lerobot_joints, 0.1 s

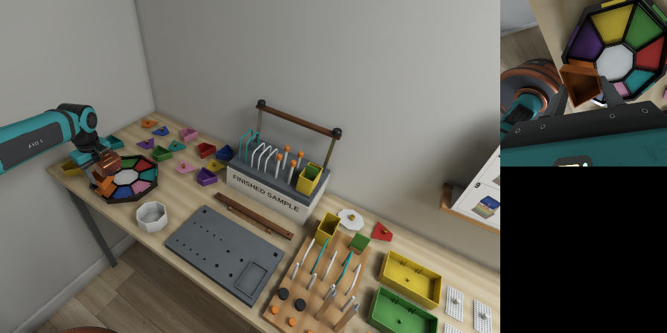R joints -4 -2 109 -1 72 119, 630 34 91, 0 -1 -100, 90 -43 1, 58. Base. Camera 45 -512 764, 73 5 -68, 13 -99 7
{"j1.pos": -3.6, "j2.pos": -1.5, "j3.pos": 108.7, "j4.pos": -0.6, "j5.pos": 72.4, "j6.pos": 119.3, "grip.pos": 53, "forward.pos": 0.0, "left.pos": 0.0, "turn_left.pos": 0.0}

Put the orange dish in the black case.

{"j1.pos": -3.5, "j2.pos": -1.5, "j3.pos": 109.2, "j4.pos": -0.1, "j5.pos": 71.7, "j6.pos": 119.1, "grip.pos": 44, "forward.pos": 0.0, "left.pos": 0.0, "turn_left.pos": 0.0}
